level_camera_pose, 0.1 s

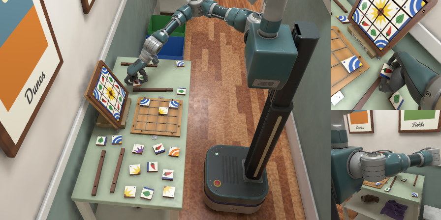R -150 1053 1122, 4 99 -13, -95 0 -30, 25, tips 17 20 107, 17 74 107, 7 45 63, -10 42 56, -22 42 51. Base. Camera 1105, 0 74 67, 100 0 0
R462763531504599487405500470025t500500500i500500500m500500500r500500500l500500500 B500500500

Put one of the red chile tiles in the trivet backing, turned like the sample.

R469763526506599487411500455009t501510498i502491497m500499501
